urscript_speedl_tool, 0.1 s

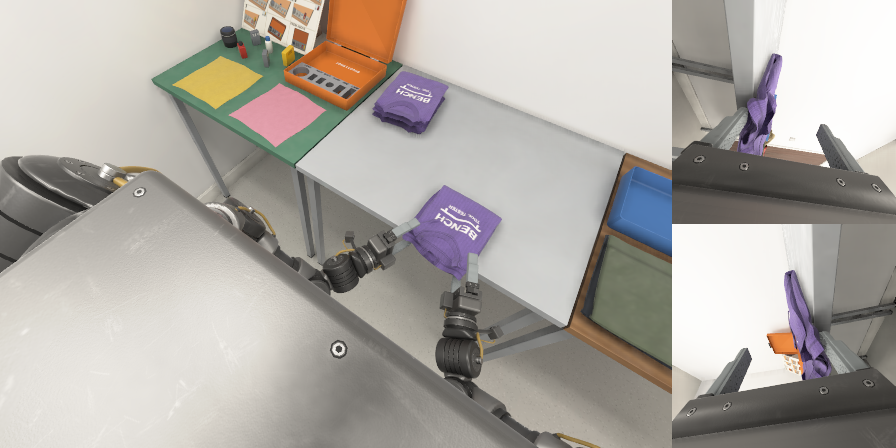R 312 671 282, 26 -3 96, 2 100 3, 96. L 191 670 375, 86 -3 51, -2 -100 -2, 96. Base. Camera 716, 0 86 52, 100 0 0

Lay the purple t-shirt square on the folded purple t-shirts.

speedl(in_tool([0.018, 0.000, 0.048, 0.00, 0.00, 0.00]), a=5) # right
rq_move(33) # right
speedl(in_tool([0.025, 0.001, 0.049, 0.00, 0.00, 0.00]), a=5) # left
rq_move(32) # left
set_base([0.000, 0.000, 0.00])
